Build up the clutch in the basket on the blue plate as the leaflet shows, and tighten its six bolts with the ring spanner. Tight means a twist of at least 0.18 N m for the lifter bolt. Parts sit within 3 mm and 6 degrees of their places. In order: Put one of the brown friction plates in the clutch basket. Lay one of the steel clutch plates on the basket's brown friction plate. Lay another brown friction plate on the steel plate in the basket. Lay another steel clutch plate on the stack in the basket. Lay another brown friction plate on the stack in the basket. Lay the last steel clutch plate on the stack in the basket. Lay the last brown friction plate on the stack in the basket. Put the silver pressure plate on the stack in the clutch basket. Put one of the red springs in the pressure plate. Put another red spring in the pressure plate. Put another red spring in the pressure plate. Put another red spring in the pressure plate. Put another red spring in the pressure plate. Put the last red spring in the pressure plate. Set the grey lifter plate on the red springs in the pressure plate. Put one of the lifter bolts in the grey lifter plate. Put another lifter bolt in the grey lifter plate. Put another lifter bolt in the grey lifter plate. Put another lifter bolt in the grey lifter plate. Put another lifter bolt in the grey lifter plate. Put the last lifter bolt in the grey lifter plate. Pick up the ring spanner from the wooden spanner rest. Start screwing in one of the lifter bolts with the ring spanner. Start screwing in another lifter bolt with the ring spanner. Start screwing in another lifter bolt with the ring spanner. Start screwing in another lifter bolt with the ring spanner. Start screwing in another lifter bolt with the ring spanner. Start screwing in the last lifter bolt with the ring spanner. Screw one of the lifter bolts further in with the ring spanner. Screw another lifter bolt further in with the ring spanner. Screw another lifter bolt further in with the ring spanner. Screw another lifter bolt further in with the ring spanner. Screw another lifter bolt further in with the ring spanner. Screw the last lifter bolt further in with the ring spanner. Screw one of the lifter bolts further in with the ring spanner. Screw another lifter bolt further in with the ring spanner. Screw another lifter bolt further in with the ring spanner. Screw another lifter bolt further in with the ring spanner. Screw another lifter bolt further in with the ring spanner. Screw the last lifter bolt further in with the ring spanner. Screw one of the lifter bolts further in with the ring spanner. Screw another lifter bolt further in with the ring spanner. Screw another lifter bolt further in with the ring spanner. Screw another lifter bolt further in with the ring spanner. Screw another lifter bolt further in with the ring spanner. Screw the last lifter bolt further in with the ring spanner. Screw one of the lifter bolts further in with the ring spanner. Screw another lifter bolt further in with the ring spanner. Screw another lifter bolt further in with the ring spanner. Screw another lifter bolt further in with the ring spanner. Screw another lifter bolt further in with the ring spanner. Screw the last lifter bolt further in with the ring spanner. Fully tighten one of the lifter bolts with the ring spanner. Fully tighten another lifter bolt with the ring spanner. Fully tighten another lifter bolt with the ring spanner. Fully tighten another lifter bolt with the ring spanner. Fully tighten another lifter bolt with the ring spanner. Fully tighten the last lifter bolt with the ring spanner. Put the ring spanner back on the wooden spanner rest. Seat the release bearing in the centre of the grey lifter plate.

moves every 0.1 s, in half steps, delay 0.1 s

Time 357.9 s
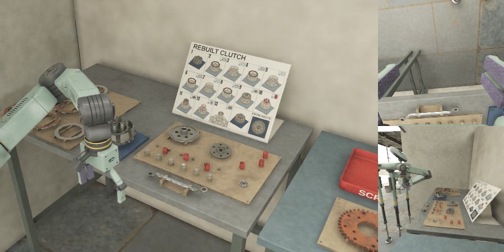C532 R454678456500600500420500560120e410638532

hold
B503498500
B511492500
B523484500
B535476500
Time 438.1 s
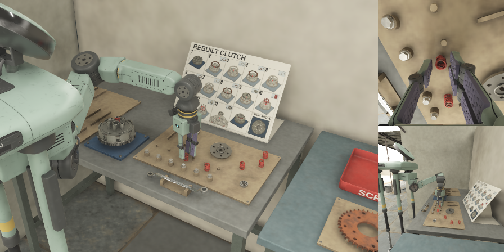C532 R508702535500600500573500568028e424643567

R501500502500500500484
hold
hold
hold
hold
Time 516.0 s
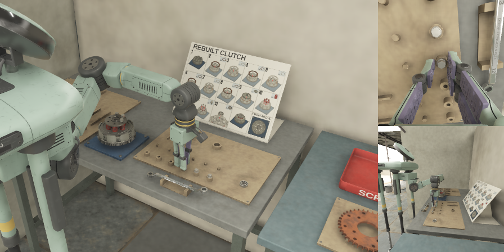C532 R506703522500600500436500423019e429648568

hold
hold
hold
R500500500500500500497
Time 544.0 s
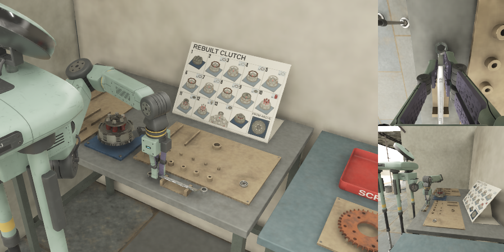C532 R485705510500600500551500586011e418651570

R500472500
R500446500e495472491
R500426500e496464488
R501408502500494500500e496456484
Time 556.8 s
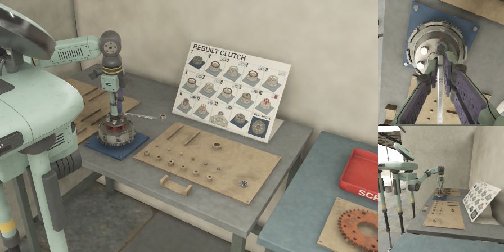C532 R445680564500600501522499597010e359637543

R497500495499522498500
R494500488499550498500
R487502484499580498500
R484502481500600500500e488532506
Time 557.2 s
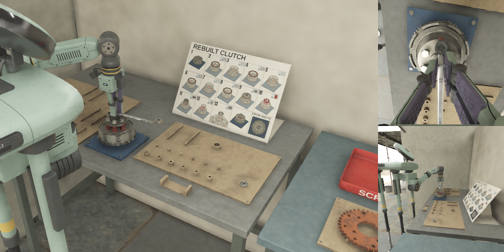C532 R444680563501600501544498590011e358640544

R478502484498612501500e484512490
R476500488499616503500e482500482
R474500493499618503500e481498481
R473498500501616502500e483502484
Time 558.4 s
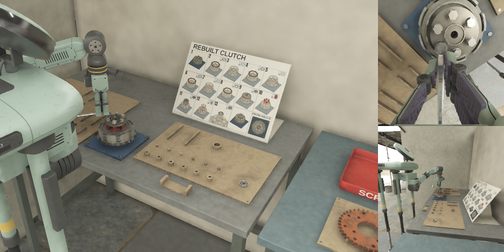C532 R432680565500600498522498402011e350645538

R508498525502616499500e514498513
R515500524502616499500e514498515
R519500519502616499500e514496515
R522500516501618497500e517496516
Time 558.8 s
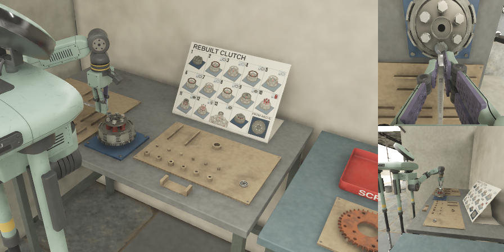C532 R433680570498600499443498418010e352644541

R526500511501616497500e517504520
R528500506501618497500e517498516
R529500499499618498500e518502518
R529500494499618498500e517500516
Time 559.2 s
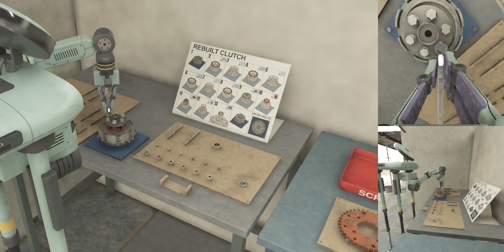C532 R438680572498600501401498487010e356644544

R526500489499616498500e516510519
R524500485499614498500e514504513
R518500486497594499500e509510513
R512498489497570499500
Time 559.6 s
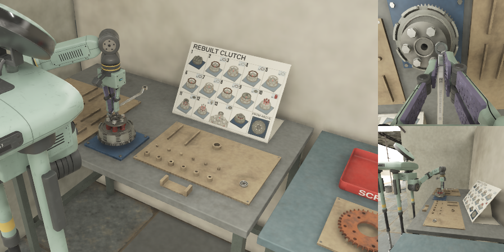C532 R442680571499600502422498562010e359645547

R506490495
R501484497499504498500
R498484501500472500500
R495494503500448500500
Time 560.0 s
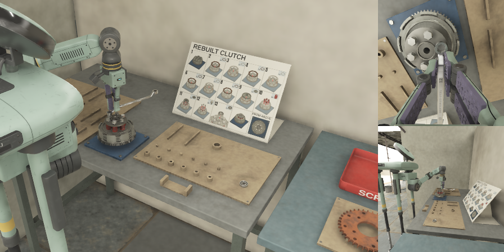C532 R443678570500600501435499576010e360646549

R489498505500416500500e487458466
R484500504502392499500e483462464
R480498497502382499500e484482474
R480500492499380498500e484496481
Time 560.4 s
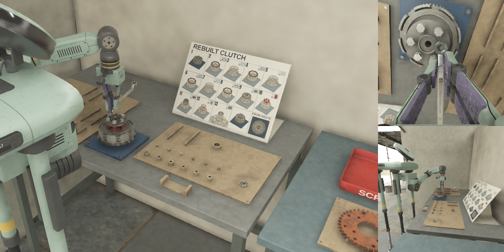C532 R440678570499600501401499512010e358638543

R480500488499378498500e482502482
R481498481500380500500e483504484
R483498475500378500500e483504484
R486500473500380500500e486498482
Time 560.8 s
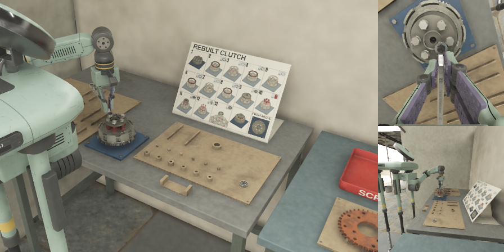C532 R437678567499600500419499441010e355639540

R491500469500378500500e486498482
R496500466500382500500e491498487
R503498467500386500500e495496491
R508500467498384501500e498504501
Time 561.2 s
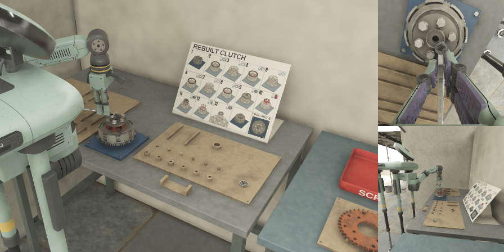C532 R435678560500600499502499400010e351638536

R510500468498386501500e502502504
R515500468498382501500e505494502
R521498471500382500500e511494508
R526498476500386500500e515504520
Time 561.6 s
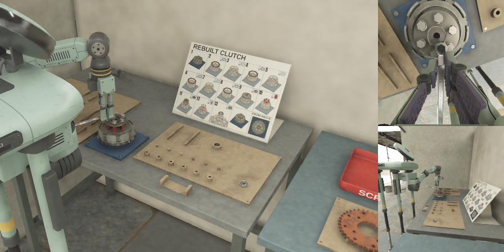C532 R438678554501600499568499426010e351638536

R527500479500386500500e516498519
R528500484498384501500e522494520
R530498489497384504500e531494529
R534500496497382508500e545494540
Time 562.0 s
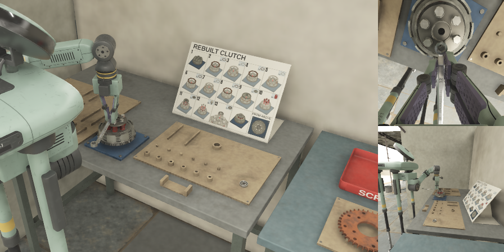C532 R443678550501600500600499499010e355637539

R532500506495382512500e550492540
R528500515491380514500e545494535
R520500521488392511500e532496524
R514502522487412509500e522492511
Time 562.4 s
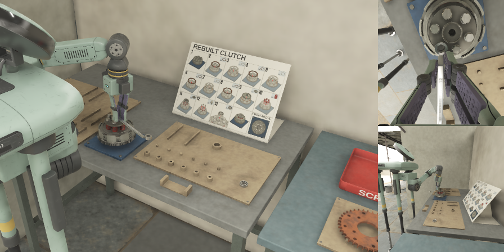C532 R450678552495600493568509573010e364636547

R506504517488442508500e512500510
R502506508493472504500e505508509
R500506500500490500500e497508504
R496504493504498498500
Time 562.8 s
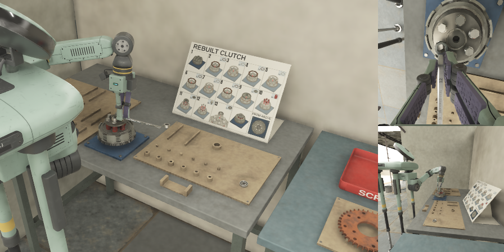C532 R451679555494599484537517591010e367636549

R497502490511500495500
R497502490523500488500
R497502490527500486500
R499500494516500492500
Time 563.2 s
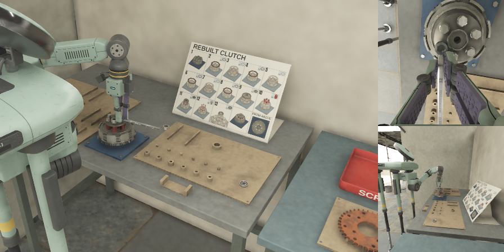C532 R450679553499600497537503593010e364635547

hold
hold
R497500495499524498500
R492502488499550498500
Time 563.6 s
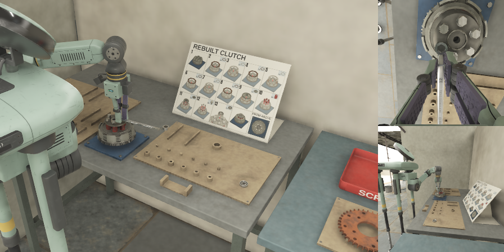C532 R450680553501600502538498592010e361635544

R486502485499582498500
R481502485498602501500e490548516
R477500490498612501500e485524497
R474500493498616501500e480504483
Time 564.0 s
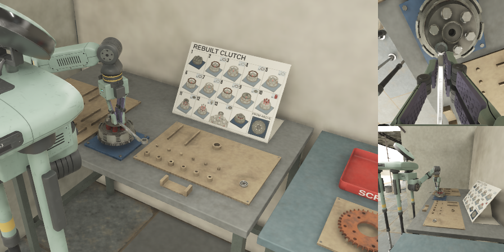C532 R447680550503600501584497553010e360644548

R474500498500616500500e483504484
R475500504501616502500e484502486
R476500510501618502500e485498483
R479500515501616502500e486492482
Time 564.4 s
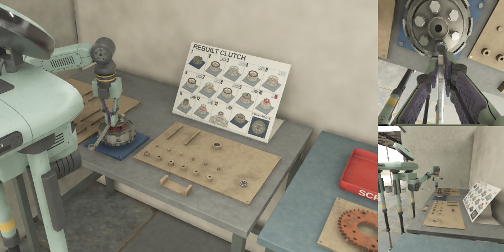C532 R442680549502600499596497473010e355646545

R482500518501614502500e490490485
R487500523503616501500e494488488
R490500525502618499500e499486489
R496498527502616499500e504494500
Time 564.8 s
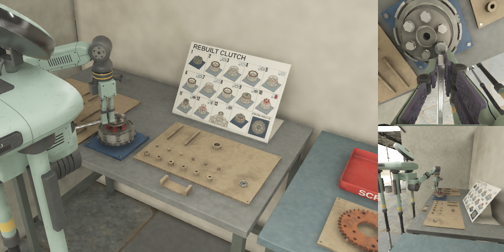C532 R439680553500600498546498411010e353645542

R503498528502618499500e509500509
R508498525502618499500e513498511
R515498524502616499500e513494511
R517500520501616497500e516496514
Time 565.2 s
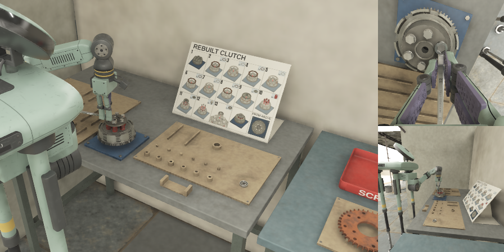C532 R438680558498600498465497406010e354645543

R522500516501618497500e516496514
R524500512501616497500e520492512
R528498506499614498500e521500519
R528500501499616498500e522502520
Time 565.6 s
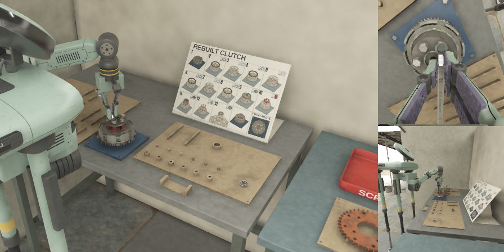C532 R442680561497600500407498463010e357644546

R529500494499618498500e518502518
R526500489499616498500e516502514
R524500485499616498500e514500511
R520500483497612499500e515512517
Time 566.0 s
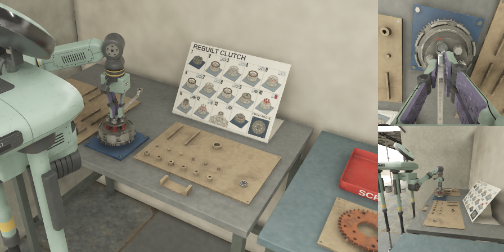C532 R447680561498600503411497545010e361644549

R514500484497592499500e509506509
R509498486497570499500e509500504
R505490493
R502482499500504500500
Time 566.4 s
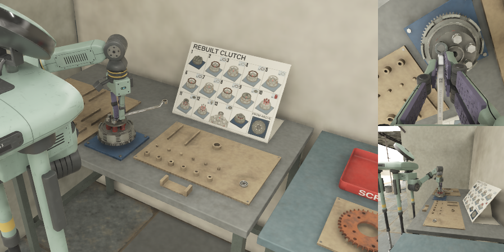C532 R450680558500600502451498587010e363645551

R498486505500472500500
R493494513500448500500
R487498523499416498500
R482498527499394498500e485472472
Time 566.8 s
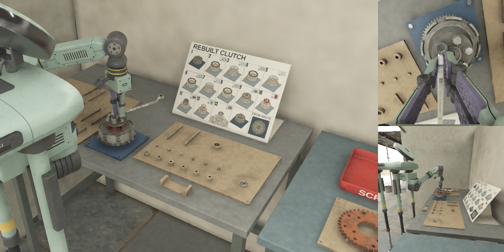C532 R449678560499600502431498573010e363641549

R476500524500382500500e485486479
R476500519502382499500e486504489
R475500513502380499500e484502486
R475498508500382500500e486500485
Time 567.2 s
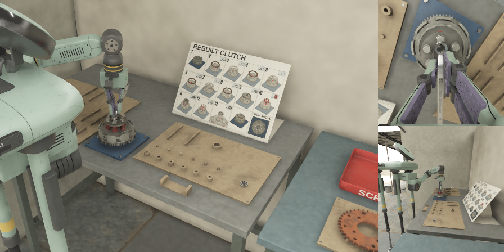C532 R444678565499600501400499498010e360638545

R477498503500380500500e484502486
R479500498500380500500e484504486
R481500494500378500500e486500485
R486500489500382500500e488500486
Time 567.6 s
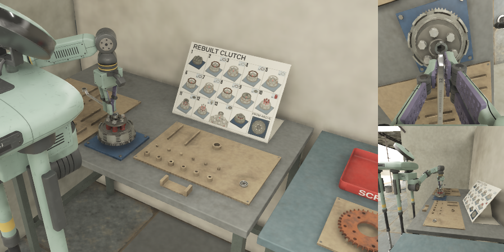C532 R440678565499600499436498423010e356638542

R492498488501380502500e492502493
R497500486501382502500e495500494
R504500487500378500500e496494493
R507500487500380500500e500494496
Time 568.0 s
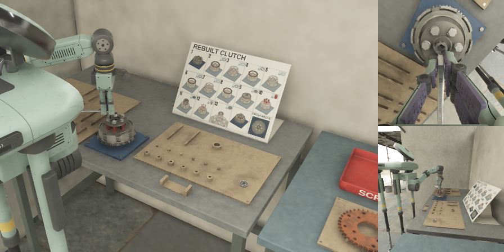C532 R438678562499600498516499401010e354639540

R512498489500380500500e505500504
R517498494500380500500e508504512
R521500498498378501500e513502516
R523500502498378501500e516500519
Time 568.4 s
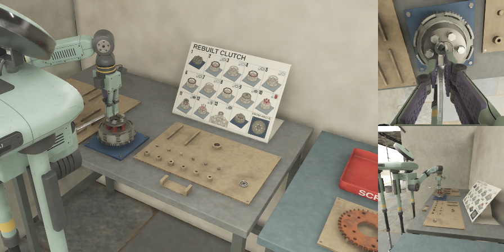C532 R441678561501600499585498447010e355638540

R526500507500378500500e519498519
R527498513500380500500e521496519
R528498519496380506500e533492526
R528500524492380511500e545488531
